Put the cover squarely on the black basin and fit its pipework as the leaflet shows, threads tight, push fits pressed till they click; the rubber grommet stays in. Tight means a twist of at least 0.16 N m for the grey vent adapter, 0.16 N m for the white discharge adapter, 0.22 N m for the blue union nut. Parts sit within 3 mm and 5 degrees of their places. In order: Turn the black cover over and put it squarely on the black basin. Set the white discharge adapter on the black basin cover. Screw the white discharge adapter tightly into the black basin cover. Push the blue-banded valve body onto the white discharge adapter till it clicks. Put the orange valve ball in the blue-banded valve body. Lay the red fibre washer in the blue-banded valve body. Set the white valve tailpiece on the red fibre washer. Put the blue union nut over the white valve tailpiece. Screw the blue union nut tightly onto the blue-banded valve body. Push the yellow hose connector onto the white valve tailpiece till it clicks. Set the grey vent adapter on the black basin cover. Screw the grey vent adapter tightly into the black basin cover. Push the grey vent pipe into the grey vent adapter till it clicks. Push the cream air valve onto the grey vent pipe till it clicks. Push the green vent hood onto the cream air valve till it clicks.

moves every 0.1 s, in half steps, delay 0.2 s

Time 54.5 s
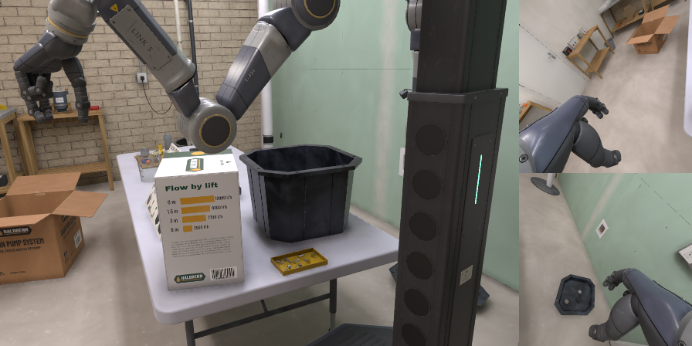C516 R655576596500600500547500588075t515502624i523592626m506592626r490540566l479539559e611549507 L415517408500600500596500471069t515495624i524411625m507411625r490460566l478461560e474526425

R564576478502528499500 L481470399499474503500
R564576478499528498500 L481470399498476501500
R565576480500526500500 L479468400498476501500
R565574480500526500500 L479468400498474501500
R558568480500524500500 L479468400498474501500
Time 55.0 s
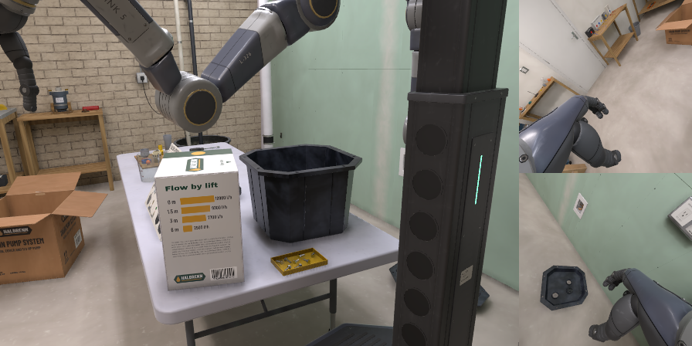C516 R673597590500600500568500573075t515502624i523592626m506592626r490540566l479539559e610549507 L409509379500600501600500495069t515495624i524411625m507411625r490460566l478461560e469513412

R551558484502520499500 L480470401498474501500
R536542489501514497500 L481472407498476501500
R522526493499510498500 L483474418498480501500
R511512498 L487480442498484501500
L492488465497490502500
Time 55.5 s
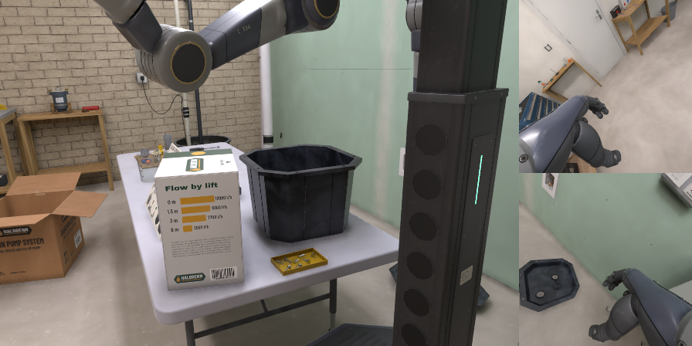C516 R687614585500600500582500558075t515502624i523592626m506592626r490540566l479539559e615548512 L403501352501600501598499519069t515495624i524411625m507411625r490460566l478461560e468495400

L495494484
L500498496498498501500
hold
hold
hold
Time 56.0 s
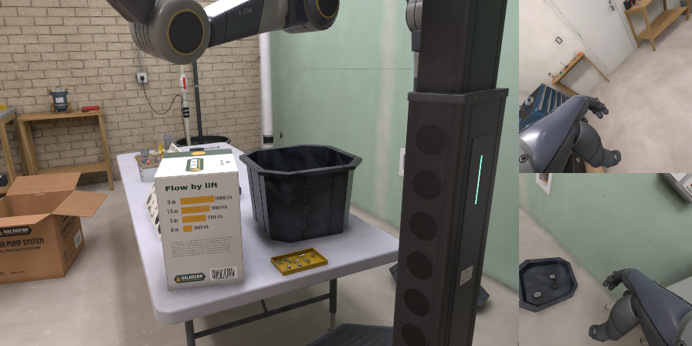C516 R688616585500600500583500556075t515502624i523592626m506592626r490540566l479539559e616548513 L401498342500600500596500527069t515495624i524411625m507411625r490460566l478461560e469487396

hold
R503502501 L502498503
R504504502 L502496503
hold
hold
hold
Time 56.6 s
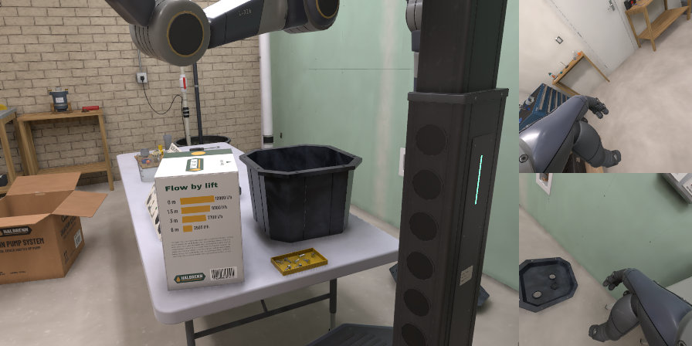C516 R688616585500600500583500556075t515502624i523592626m506592626r490540566l479539559e616548513 L401498343500600500596500527069t515495624i524411625m507411625r490460566l478461560e469487397

B500498501
B502490504
B504478508
B507467512
B509457515
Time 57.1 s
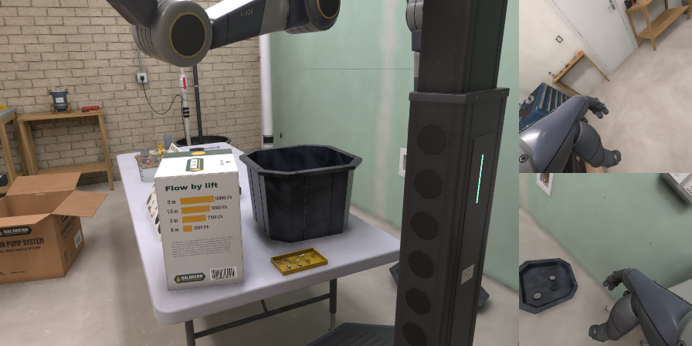C516 R689615588501600500582499557075t515502624i523592626m506592626r490540566l479539559e617548515 L403499342501600500596500528069t515495624i524411625m507411625r490460566l478461560e470487397

B510449518
B511444520
B513440522
B513438523
B513438523
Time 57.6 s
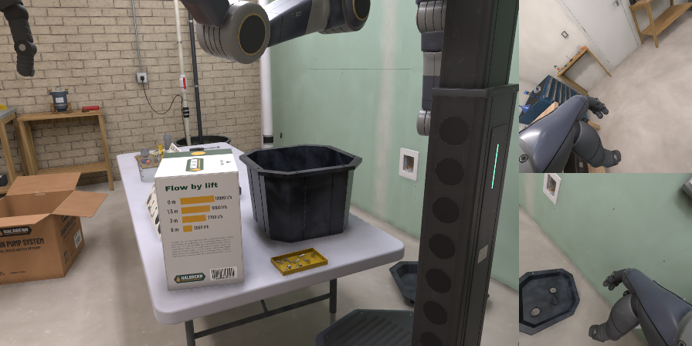C516 R699616615500600500578500562075t515502624i523592626m506592626r490540566l479539559e631548536 L430498352500600500594500534069t515495624i524411625m507411625r490460566l478461560e491487409

B512440521
B512444520
B510450518
B509458516
B507468512
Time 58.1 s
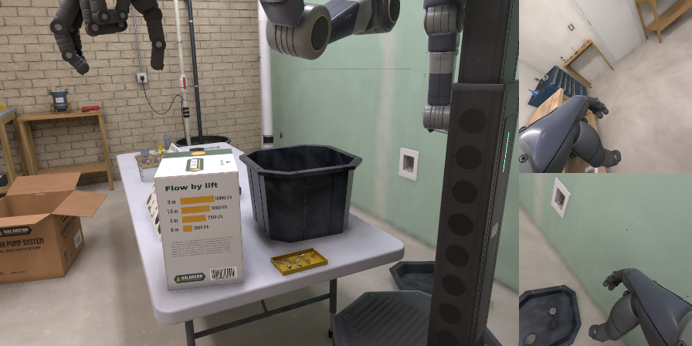C516 R708616651500600500573500568075t515502624i523592626m506592626r490540566l479539559e647548566 L463497366500600499591500542069t515495624i524411625m507411625r490460566l478461560e518487428

B504478508
B502489504
hold
hold
hold
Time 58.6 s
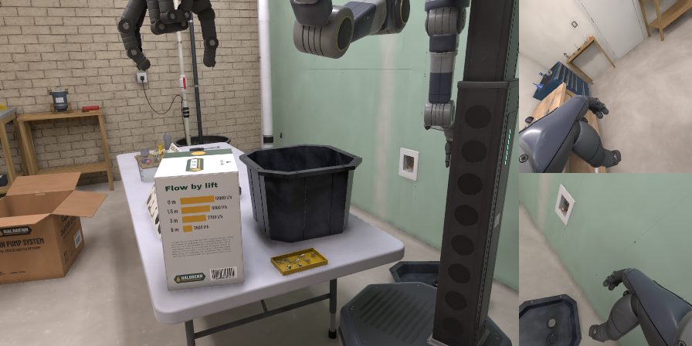C516 R711617665500600500571500571075t515502624i523592626m506592626r490540566l479539559e653548580 L475497373500600499589500545069t515495624i524411625m507411625r490460566l478461560e531487437

hold
hold
hold
hold
hold
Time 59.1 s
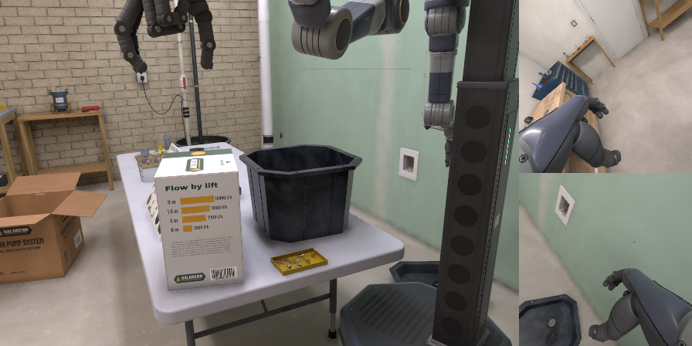C516 R710616664500600500571500571075t515502624i523592626m506592626r490540566l479539559e653548580 L474498372500600500589500545069t515495624i524411625m507411625r490460566l478461560e530487437

hold
hold
R501504502 L503500501
R501510502e500508500 L503506501e500508500
R503518501e500520500 L503516501e500518500
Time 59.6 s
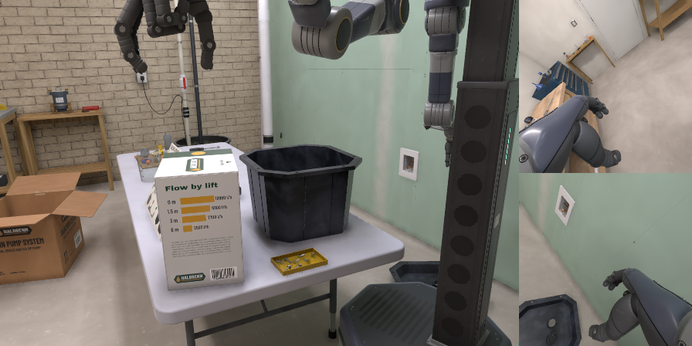C516 R710616664500600500571500571075t515502624i523592626m506592626r490540566l479539559e653548580 L474498372500600500589500545069t515495624i524411625m507411625r490460566l478461560e530487437

R502526499e500528500 L501526502e500528500
R502534499e500534500 L501532502e500534500
R500542500e500538500 L503538501e500540500
R501548502e501540502 L503546501e501546502
R501550502e501540502 L503546501e501548502
